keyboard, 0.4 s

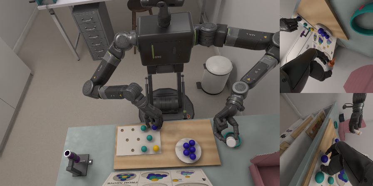R -38 893 396, -8 83 -55, 99 0 -14, 24, tips 15 20 124, 15 75 126, 6 43 74, -10 40 66, -21 39 59. L 270 767 271, 1 -10 -99, 91 -42 5, 27, tips 15 -24 124, 23 -66 126, 7 -66 125, -10 -42 59, -21 -41 54. Base. Camera 930, -10 82 56, 99 13 0

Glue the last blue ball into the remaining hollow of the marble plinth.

R> f1 w1 x4 thumb 0 4 1 index 0 -5 0 L> x15
